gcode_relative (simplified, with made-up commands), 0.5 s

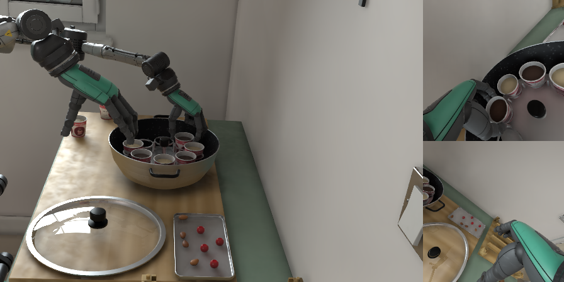R 466 -384 322, 0 0 -100, 100 0 0, 96, tips 15 -12 123, 21 106 124, 4 106 125, -13 107 122, -28 104 102. L 663 97 99, -2 -3 -100, -97 26 1, 47, tips 15 -14 125, 24 -77 125, 6 -74 125, -10 -41 61, -22 -40 55. Base. Camera 557 -1308 744, 12 90 -42, 99 -9 9

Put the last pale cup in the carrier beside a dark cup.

T2 G91 G1 X0.6 Y-0.2 Z-1.6 A0.0 B0.0 C0.0 S62.0
T2 M100 (thumb) -0.2 6.7 0.1
T2 M100 (index) 0.1 -7.4 0.0
T2 M100 (middle) 0.0 -9.9 0.6
T2 M100 (ring) 0.1 1.2 3.3
T2 M100 (little) -0.3 0.0 2.1
